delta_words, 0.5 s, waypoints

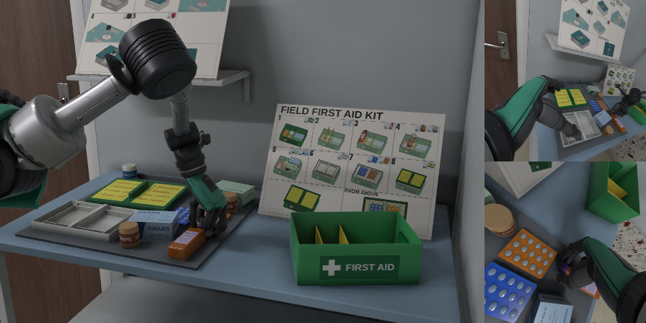R -97 478 1037, -32 94 11, 89 34 -32, 28, tips 15 25 124, 24 67 125, 7 69 125, -10 40 66, -21 39 60. L -569 218 1143, 80 55 -24, -33 7 -94, 96, tips 15 12 123, 21 -106 124, 4 -106 125, -13 -107 122, -28 -104 102. Base. Camera 507, 0 29 96, 100 1 0

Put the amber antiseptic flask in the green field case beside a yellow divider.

R left 3 up 1 near 5 tipleft 1 open 1t500500501i500502500r500500500l501500500 L right 0 B500500500
